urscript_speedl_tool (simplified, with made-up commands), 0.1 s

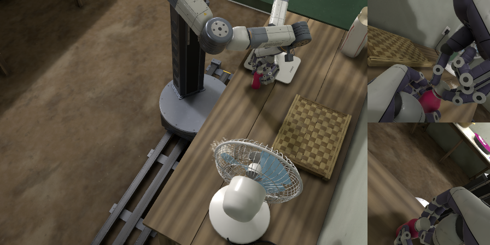R 310 1081 973, 0 100 0, -96 0 29, 15, tips 14 30 124, 23 63 125, 6 58 125, -10 42 58, -22 41 52. L 308 1127 969, -75 26 -60, -61 8 79, 29, tips 16 -25 124, 21 -69 125, 5 -70 125, -12 -68 121, -28 -66 109. Base. Camera 1199, 0 84 55, 100 0 0

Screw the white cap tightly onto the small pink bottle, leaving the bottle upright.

right: speedl(in_tool([0.001, 0.005, 0.003, 0.00, 0.00, 0.00]), a=5)
right: rq_move(214)
right: set_thumb([-0.011, -0.031, 0.000])
right: set_index([0.000, 0.020, 0.000])
right: set_middle([0.000, 0.009, 0.010])
right: set_ring([0.000, 0.000, 0.000])
right: set_little([0.000, 0.000, 0.000])
left: speedl(in_tool([0.000, 0.000, 0.000, 0.00, 0.00, 0.00]), a=5)
left: rq_move(216)
left: set_thumb([0.000, 0.000, 0.000])
left: set_index([0.000, 0.000, 0.000])
left: set_middle([0.000, 0.000, 0.000])
left: set_ring([0.000, 0.000, 0.000])
left: set_little([0.000, 0.000, 0.000])
set_base([0.000, 0.000, 0.00])
